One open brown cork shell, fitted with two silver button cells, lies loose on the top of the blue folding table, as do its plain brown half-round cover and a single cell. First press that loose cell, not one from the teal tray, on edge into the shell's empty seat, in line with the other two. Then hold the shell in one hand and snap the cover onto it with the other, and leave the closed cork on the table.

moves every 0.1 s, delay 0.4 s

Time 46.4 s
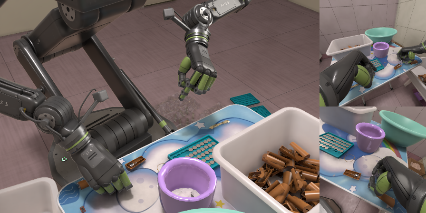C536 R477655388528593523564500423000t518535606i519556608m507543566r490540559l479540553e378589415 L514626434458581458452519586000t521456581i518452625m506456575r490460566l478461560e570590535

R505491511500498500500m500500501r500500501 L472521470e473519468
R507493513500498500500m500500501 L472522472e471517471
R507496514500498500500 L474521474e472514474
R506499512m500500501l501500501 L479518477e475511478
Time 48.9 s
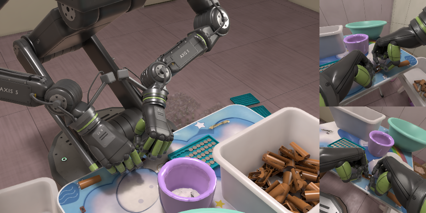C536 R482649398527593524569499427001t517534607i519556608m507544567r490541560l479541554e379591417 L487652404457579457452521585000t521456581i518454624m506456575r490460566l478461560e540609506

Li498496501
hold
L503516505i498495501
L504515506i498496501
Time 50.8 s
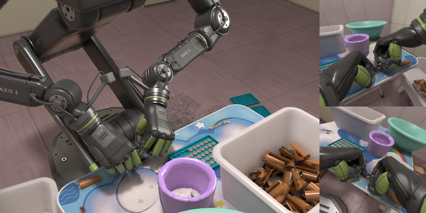C536 R482649398527593524569499427001t518534606i519556608m507544567r490541561l479541555e379591417 L487652405457579456452521585000t521456581i517453624m506456575r490460566l478461560e541609507

R506502504
R503502502
L504516504
R501500500
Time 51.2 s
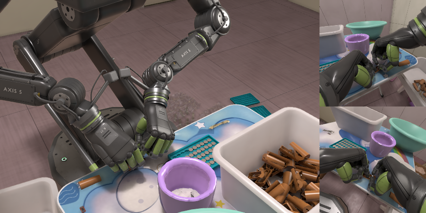C536 R484650400527593524569499427001t518534606i519556608m507544567r490541561l479541555e380593418 L487652405457579456452521585000t521456581i517453624m506456575r490460566l478461560e541610508

Li498493502
hold
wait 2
R502501499
hold
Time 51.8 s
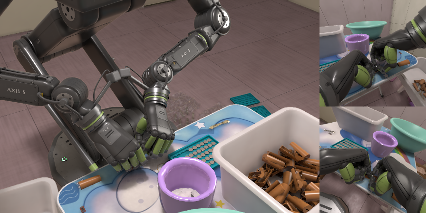C536 R484650401527593524569499427001t518534606i519556608m507544567r490541561l479541555e381594419 L487652405457579456452521585000t521456581i517452624m506456575r490460566l478461560e541610508

hold
hold
R501501500
R501502500
R501503500
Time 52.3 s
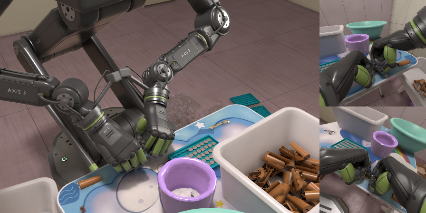C536 R485650401527593524569499427001t518534606i519556608m507544567r490541561l479541555e381595418 L487652405457579456452521585000t521456581i517452625m506456575r490460566l478461560e541610508

R501504500 Li498493502
R501504499
hold
hold
R501500500
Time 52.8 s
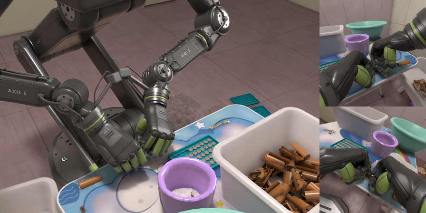C536 R485651401527593524569499427001t518534606i519556608m507544567r490541561l479541555e381595419 L487652405457579456452521585000t521456581i517452624m506456575r490460566l478461560e541610508

hold
hold
Rt500501500
Ri500499500
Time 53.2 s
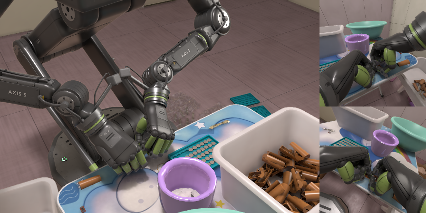C536 R485652401526593524569499427001t518534606i519556608m507544567r490541561l479541555e381595419 L487652405457579456452521585000t521456581i517452625m506456575r490460566l478461560e541610508

Rt500499500i500501500
Rt500497500i499503500
Rt500496501i499504500
Rt500498500i499505500m500500501r500500501l500500501
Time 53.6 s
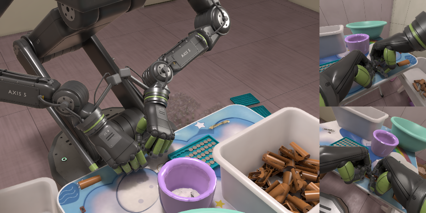C536 R485652401527593524569499427001t518534606i519556608m507544567r490541561l479541555e381595419 L487652405457579456452521585000t521456581i517452625m506456575r490460566l478461560e541610508

Rt500501500m500499503r500500502l500500502
R501498499m500499505r500499503
R500497499r500499503l500500502
R500496498
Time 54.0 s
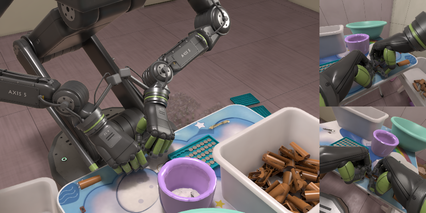C536 R485652401527593524569499427006t517531607i518559608m507544568r490541561l479541555e381595419 L487652405457579456452521585000t521456581i517452625m506456575r490460566l478461560e541610508

R499496498m499501502r500500502
R500497498l500499501
hold
Rm500500501
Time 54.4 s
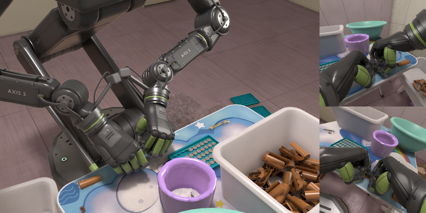C536 R484651401527593524569499427005t518532607i518562608m507543572r490540564l479540557e381595419 L487652405457579456452521585000t521456581i517452625m506456575r490460566l478461560e541610508

R501500500l500500501 Li498493501
hold
R499498500 Li498492502
R498497500t500504500i501494500 Li498495502
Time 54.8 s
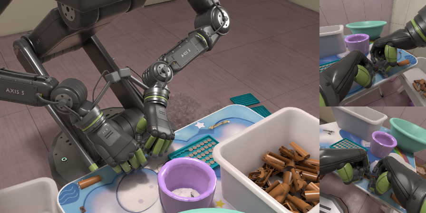C536 R484650400527593524569499427005t518532607i518562608m506544574r490540566l478540558e381594418 L487652405457579456452521585000t521456581i517452625m506456575r490460566l478461560e541610508

R498497499 Li499497501
R498498498t500504500i501494500 Li499498501
R499499498i501494500 Li499499500
R500500499i501494499 Li499500500
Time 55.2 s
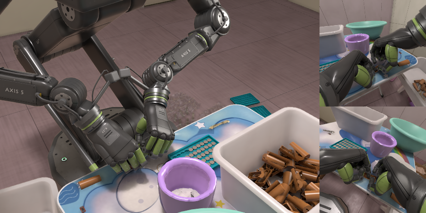C536 R484650400527593524569499427005t518533607i518562608m506543574r490540566l478540559e380594418 L487652405457579456452521585000t521456581i517451624m506456575r490460566l478461560e541610508

R500500499t500501500 Li500501500
Rt500502499 L504515505i500502500
Rt500504500 Li499499501
Rt500505500 Li500501499
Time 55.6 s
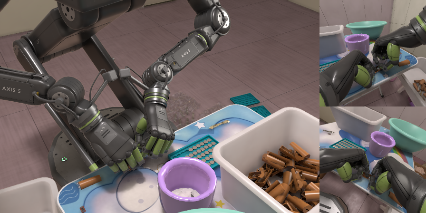C536 R483649400527593524569499427000t518537607i519554609m506543574r490540566l478540559e379592417 L487652405457579456452521585000t521456581i517452624m506456575r490460566l478461560e541610508

Li500503498
R502501502t500502498i500497498m500500499r500500499
R502503504i500496498m500500497r500500497l501500498 Li500502500
R502505504 Li501507498
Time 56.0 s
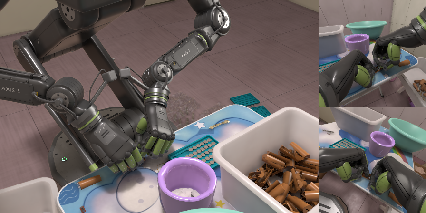C536 R483649400527593524569499427000t517539607i520552608m506543574r490540566l478540559e379592417 L487652405457579456452521585000t521456581i517453624m506456575r490460566l478461560e541610508

R503505503m500500497r500500497l500500497 Li501508497
R503504501m500500497
R502504499r499501498l500500498 Li501505498
R501504499m500500498
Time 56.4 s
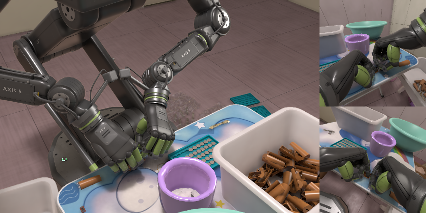C536 R483650401527593524569499427000t517540606i519551608m506544572r491540564l479540558e379593418 L487652405457579456452521585000t521456581i517453624m506456575r490460566l478461560e541610507

R501503499i501498499
R501502499
Ri500499499
R501501500t500501499
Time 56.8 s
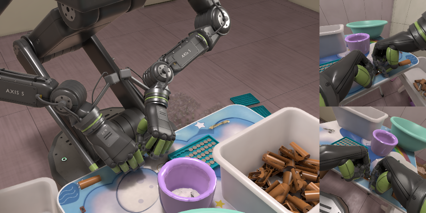C536 R484652401527593524569499427000t517540606i519551608m506544569r490541561l478540555e380594419 L488653405457579457451520585000t521456580i519463620m506456575r490460566l478461560e541610508

Li499497501
R501500500 Li499498501
R501496500 Li499497501
R500493501t501502499i501497499m500500499r500501498l500501499 Li499496502
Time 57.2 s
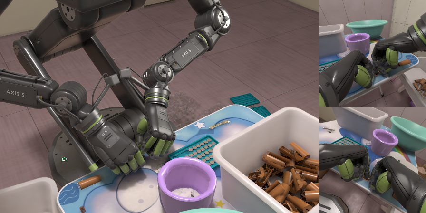C536 R484652401527593524569499427000t517540606i519551608m506544568r490541561l478540555e380595419 L488653405457579457451520585000t521456580i519463620m506456575r490460566l478461560e541609507

R499493504i501498499r500500499 Li498495502
R497496506t500502499 Li498494503
R498499506i500499499l501500500
R499501505m500500501 Li498494503
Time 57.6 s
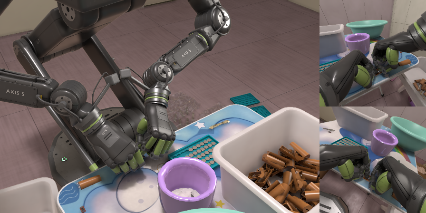C536 R484651401526593524569499427000t517539606i519551607m506544568r490541561l478540555e380594419 L488653405457579457451520585000t521456580i519462620m506456575r490460566l478461560e541609507

hold
Li498493503
hold
Li498492503
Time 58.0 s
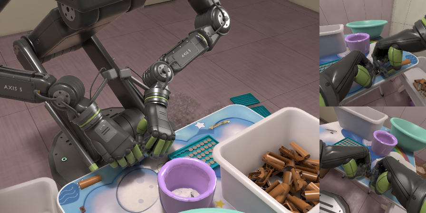C536 R482650404527593524569499427000t517539606i520551607m506544567r490541560l478541554e379593420 L488653405457579457451520585000t521456581i519462620m506456575r490460566l478461560e541609507

Rr500500501
R502501501
R503503501 Li497492504
R503504501
R502504500
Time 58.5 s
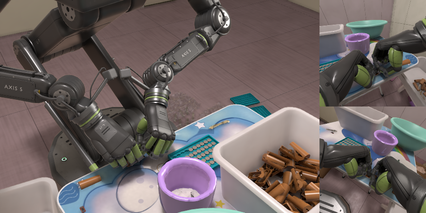C536 R482650404527593524569499427000t517540606i520551607m506544568r490541560l479541554e378594421 L488653405457579457451520585000t521456581i519461620m506456575r490460566l478461560e541609508

R502505499
R502506499t500501499
hold
Rt501506498i501495498l500500501 Li497491503
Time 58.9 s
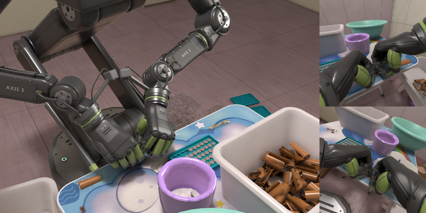C536 R483651404527593524569499427000t517539606i520551607m506544568r490541561l479541554e379595421 L488653405457579457451520585000t521456581i519461620m506456575r490460566l478461560e541609508

Rt502512494i502491494m500500499r500500499l500500499
Rt502514492i502489492m500500497r500501497l500500498 Li497490504
Ri502489493l500501498
R502500501t502511493i502491494m500500497r500501497l500501498
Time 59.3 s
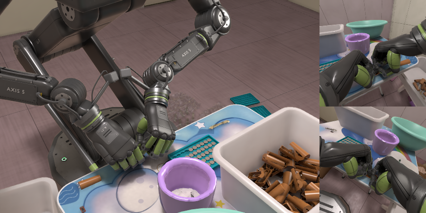C536 R483652404527593524569499427000t517539605i520550606m506544568r490541561l479541554e379595421 L488653405457579457451520585000t521456580i519461621m506456575r490460566l478461560e541609508

R502497501t502506497i502495498m500500497r500501497l500501498
R501494500t501501499i501500500l500501498
R500491500t500499500i499502501m500501498r500501498 Li497489504
R497491499500500500500m500501501r500500501l501499501
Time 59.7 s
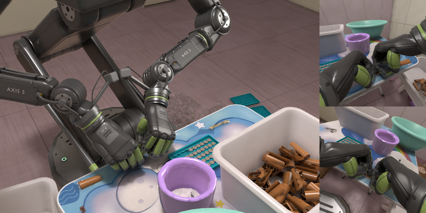C536 R483652404527593524569499427000t517540604i520550606m506544566r490542558l478541553e380595421 L488653405457579457451520585000t521456581i519461621m506456575r490460566l478461560e541609508

R493493493m500500503r500499503l501499503 Li497489504
R492495492t501505497i501495497m500500504r500499504l501499503
R493497493t502511493i502490493m500500502r500499502
R497498496t502513492i502489492m500500499r500500499l500500499 Li497491504
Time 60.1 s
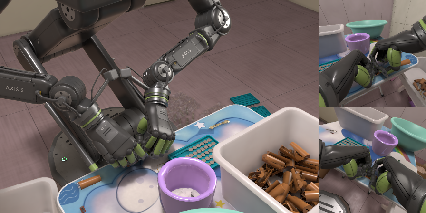C536 R483650404527593524569499427000t517539605i521551606m506544563r490543555l478542551e379594420 L488653405457579457451520585000t521456581i519461621m506456575r490460566l478461560e541609508

Rt501508495i501493495m500500497r500501497l500501498
Rt501503499i501497499 Li497492504
Rt501498501i501502501m500500497r500501498l500501498
Rm500501500l500500499
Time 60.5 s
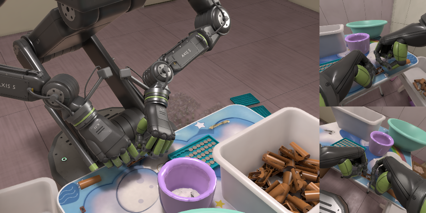C536 R480648401527593524569499427000t517540604i521551606m506544566r490542559l479541554e376590418 L488653405457579457452520585000t521456581i519460620m506456575r490460566l478461560e541609508

Rt500498501m500500502r500499502l501499501 L503511504
Rt500502499i500498499m500499504r500499503l501498503 L503509504
Rt501508496i501492495m500499503 L502506504
Rt502514492i502488491m500500501r499500500l500500501 L501503504
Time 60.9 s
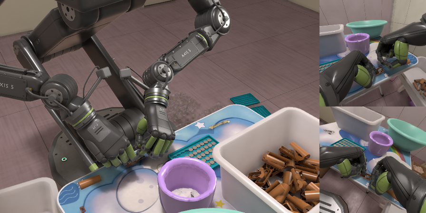C536 R479647401527593524569499427000t517540604i520551606m506544563r490543556l478542551e376589418 L488653405457579457452520585000t521456581i519461621m506456575r490460566l478461560e541609508

Rt502511494i503490494m500501498r499501498l500501498 L501500503i498493502e503498499
Rt501506497i502494497m500500497 L501497502
Rt501501499i501498499m500500497r500501498l500501498 L502494502
Rt500499500i500501500m500501498r500501498 L502491502500501500500i498496501
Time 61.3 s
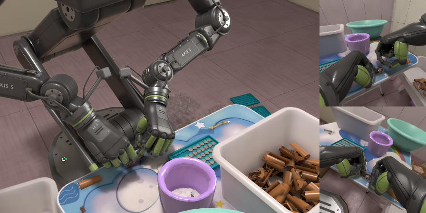C536 R479648401527593524569499427000t517540604i520551606m506544566r490542559l479540553e376589418 L488652406457580458451519585000t521456581i518458622m506456575r490460566l478461560e541609508

Rm500501501r500500501l500500501 L506489507500504500500i500500501
Rm500500503r500499502l501499502 L509490512500507500500
Rt500503499i500497499m500499504r500499503l501499503 L512492514i500502500
Rt501508496i501492495r500499502 L513493512500502500500
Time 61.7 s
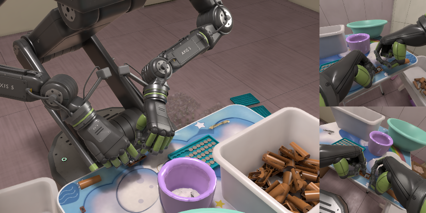C536 R479648400526593524569499427000t517540604i522550606m506544563r490543557l478541551e376589418 L487651407458581458451519585000t521456581i517452624m506456575r490460566l478461560e543609508

Rt502513492i502488491m500500501r500500501l501500500 L508496507i500501500
Rt502508496i502492495m500500497r500501497l500501498 L503499502
Rt501503499i501497499r500501497
Rt501498501i501501501m500500497l500501498
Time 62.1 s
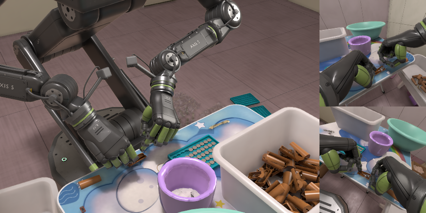C536 R480648401526593524569499427000t517539604i520552607m506544565r490542558l478541553e376589418 L491647411456581461457519588000t521456581i517451625m506456575r490460566l478461560e550605511

Rm500501499 L500499500
Ri500501500m500500502r500500501l501499501 L495502496499499502500
Rt500502499i500498498m500500504r500499503l501499503 L491504492498498503500e488506495
Rt501508496i501492495 L490507491497498504500
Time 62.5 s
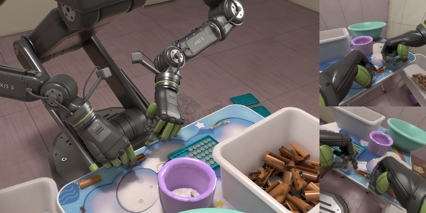C536 R479648401527593524569499427000t517540604i519551606m507544564r490543557l478542552e376589418 L493646413456581461458519589000t521456581i517452625m506456575r490460566l478461560e552605512

Rt502513492i503488492m500500501r500500501l500500501 L491508492497498504500
Rt502511494i503490494m500500497r500501497l500500498 L494508495497497504500
Rt501506497i502495497r500501497 L497506497497498503500
Rt500501499i501500500m500500497l500501498 L499504499498499502500
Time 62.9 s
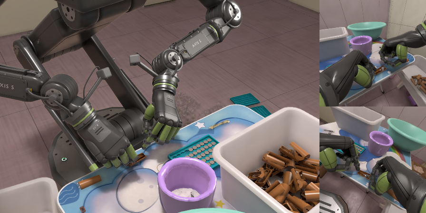C536 R479648401526593524569499427000t518539605i520552607m507544565r490542558l479541553e376589418 L491647411454579460456519588000t521456581i517452625m506456575r490460566l478461560e549606511

Rt500499500i500502501m500501498r499501498
Rt500498500m500500501r500500501l500500501
Rm500500503r500499502l501499502
Rt501505497i501495497m500499504r500499503l501499503
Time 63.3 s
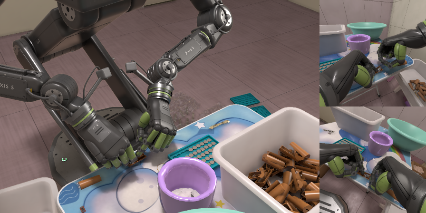C536 R479648401526593524569499427000t517540605i520550606m507544564r490543557l478541552e376589418 L487651408451575455452521585000t521456581i517452625m506456575r490460566l478461560e543610513

Rt502512494i502490493m500500502l501500501 L500501499
Rt502513493i502488492m500500499r500500499l500500499 L499503498
Rt501508496i501493496m500500497r500501497l500501498 L499504499
Rt501503499i501497499m500500497 L500505500
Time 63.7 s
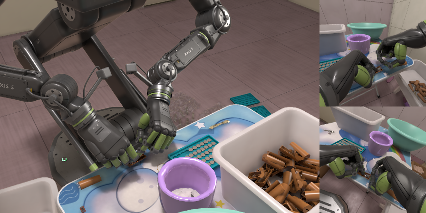C536 R480648401526593524569499427000t517538605i520552607m507544564r490542557l478541552e376589418 L488651408451574454452521585000t521456581i517452625m506456575r490460566l478461560e542610513

Rt501498501i501502501m500500497r500501498l500501498 L502507501
Rm500501500l500500499 L502510502
Rm500500502r500499502l501499501 L503514503
Rt500502499i500498498m500500504r500499503l501499503 L503516503i500499500
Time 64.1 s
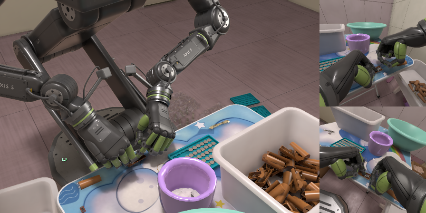C536 R479648401527593524569499427000t517540604i519550606m507544565r490542557l478541552e376589418 L487652408451574454452521585000t521456581i517452625m506456575r490460566l478461560e541611513

Rt501509496i501492495r500499503 L503516504i500499500
Rt502514492i502487491m500500501r500500501l500500501 L502516504i499498501
Rt502511494i503490494m500500497r500501498l500501498 Li499496502
Rt501506497i502494497 Li499497501
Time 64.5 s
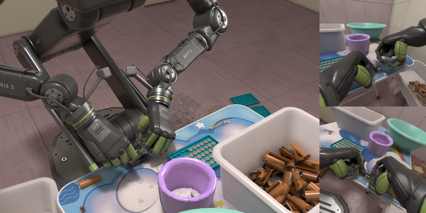C536 R479647401527593524569499427000t517539605i520552607m507545564r490543556l478541551e376589418 L487652407450573453452522585000t521456581i518454624m506456575r490460566l478461560e540612513

Rt501501499i501499500m500500497r499501498 Li499498501
Rt500498500i499502501m500501498r499501498l500501498 L503515503505499496500i499497501
Ri498503501m500500501r500499500l500500501 L503514503507499493500e505495490
Ri499501500m500500503r500499502l501499502 L502514504508500492500i499496501
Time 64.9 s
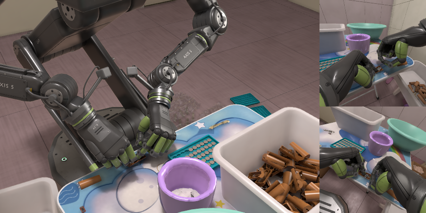C536 R479648401527593524569499427000t517540604i520550606m507544565r490542558l478541553e376589418 L487652407450572452452522585000t521456581i518454624m506456575r490460566l478461560e540612514

Rt501506497i501495497m500499505r500499503l501498503 L502514504508500493500i498495501
Rt502512494i502489493m500500502
Rt502514492i502488492m500500499r500500499l500500499
Rt501508496i501492496m500500497r500501497l500501498
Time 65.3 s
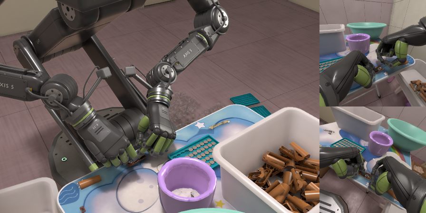C536 R479648401527593524569499427000t517539605i520552607m507545562r490543556l478542551e376589418 L488652407453576455452522585000t521456581i518455624m506456575r490460566l478461560e542610511

Rt501503499i501497499m500500497
R501501500500501500500t501498501i501501501m500500497r500501498l500501498 Li498494502
R502506500500504500500m500501500r500500499l500501500
R503511500500506500500i500501500m500500502r500499502l501500501e504512512
